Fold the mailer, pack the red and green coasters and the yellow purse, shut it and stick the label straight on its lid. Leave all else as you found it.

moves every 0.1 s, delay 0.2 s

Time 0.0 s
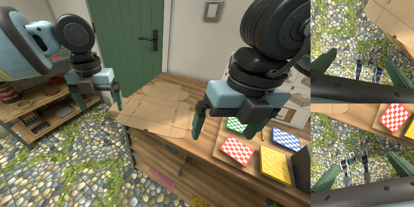C539 R536561290499600500600501499110e610517269 L455567324500600501600500499110e393524279 E500539

hold
R500497500e499508505 L500497500e500507502
R500489500e497519512 L500489500e502514506
R500482500501500500500e494521515 L500481500501500500500e504515507
R501477500e491515513 L500476500e507509506
R500475500e489509511 L500474500e509504505
R500477501e488505509 L500477500e510503504
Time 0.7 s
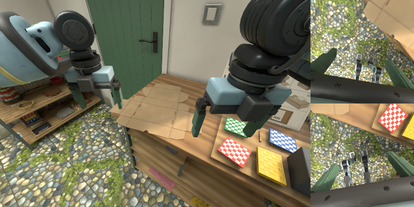C539 R536559291499600501600501499110e607530276 L455565325500600502600500499110e395535283 E500539

R500482501e491501505 L500483501e509501503
R500491500499500500500 L500493501499500500500
R500499500
hold
hold
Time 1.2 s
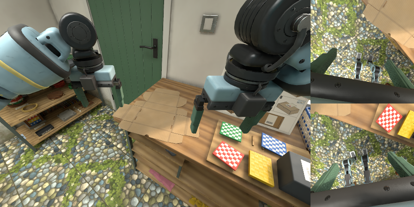C539 R536560294499600500600501499110e604540281 L455567328500600500600500500110e398545287 E500539

hold
hold
B501501499
B502504495
B504508490
B506513485
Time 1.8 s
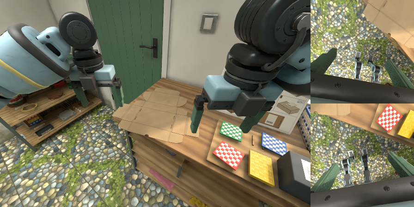C539 R536560294499600500600501499110e604540281 L455566328500600501600500499110e398544286 E500539

B509517481
L499501500 B511521476
B513524472
B515528468
B517530464
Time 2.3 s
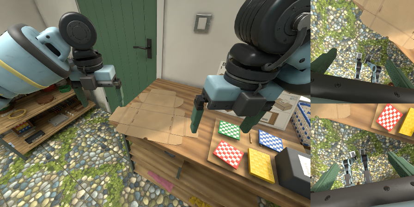C539 R536560294499600500600501499110e604540282 L455566327500600501600500499110e398544285 E500539

B518532462
B519534460
B520535459
B520536458
B520537456
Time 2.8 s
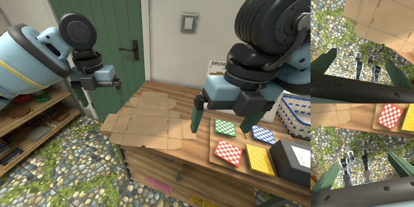C539 R536560294499600500600501499110e604540281 L455566327500600501600500499110e398544287 E500539

B520536457
B520535458
B519534460
B518533461
B517531464
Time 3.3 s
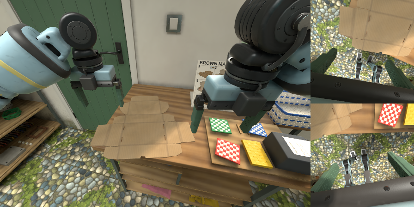C539 R536560294499600500600501499110e605540282 L455566327500600501600500499110e399544284 E500539

B515528467
B513525471
B511521475
B510518479
B508514484
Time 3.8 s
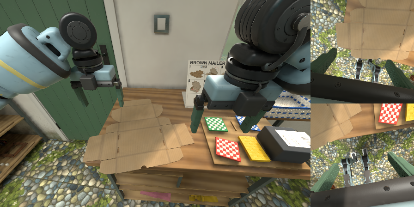C539 R536560294499600500600501499110e604540281 L455566327500600501600500499110e399544287 E500539

B505510489
B502505494
L501499499
hold
hold
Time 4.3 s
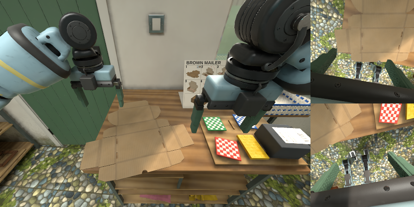C539 R536560294499600500600501499110e604540281 L455566327500600501600500499110e398544287 E500539

hold
hold
hold
hold
E495506
E480523
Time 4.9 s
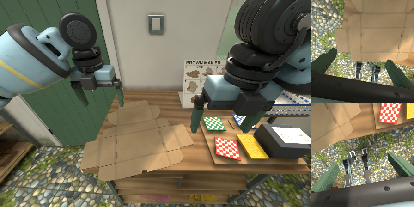C539 R536560294499600500600501499110e604540281 L455566327500600501600500499110e398544287 E500539

E464543
E458549
E469537
hold
hold
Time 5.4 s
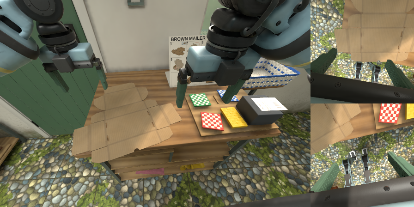C549 R525556301499600500599501514110e594535299 L440562321500600501599500515110e390540272 E491549

hold
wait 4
R499500499
R498501498499501501500
R495502496497501503500
R492502494496502504500
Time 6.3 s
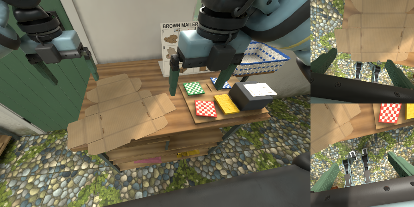C551 R523555301499600500599501516110e592535301 L438561321500600501599500517110e389539270 E490550

R490503492494503505500e500502500
R488503490492503507500e503503499
R485502488491504508500e501505500
R483502485490506509500e501507500
R480501483487507510500e501508500
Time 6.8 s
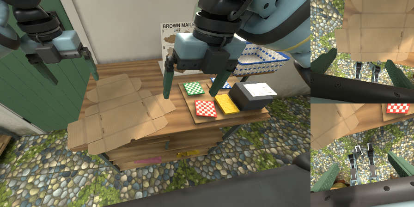C551 R518557297488599489599513510110e593537301 L438562321500600501599500517110e389539270 E490550

R479498481485507511500e503507499
R478495480483508511500e501509500
R476492479481510511500e501510500
R475489478478511511500e502510499
R474484479476512511500e502510499
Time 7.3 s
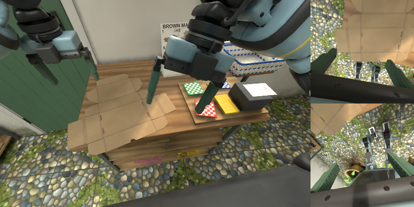C551 R506555287467588467594532490110e593541301 L438561320500600501599500517110e389539270 E490550

R474480481474514511500e502513499
R475475484472515510500e501514499
R476471488470514510500e503513498
R477468493466515509500e504513497
R478465500464516507500e504514497
